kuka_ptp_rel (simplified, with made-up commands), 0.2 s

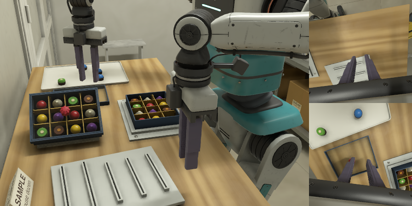R joints 104 41 -109 98 100 -80 1, 478 -197 75, 0 1 -100, -81 59 1, 37. L joints 113 73 -113 118 -85 86 -145, 385 339 87, 0 0 -100, 16 99 0, 28. Torso joints 364. Base. Camera 647 807 475, -33 -83 -45, -93 37 0

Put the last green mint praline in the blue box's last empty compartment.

R: PTP_REL {A1 -0.88, A2 2.84, A3 0.17, A4 -5.93, A5 -0.15, A6 -1.41, A7 -3.88}
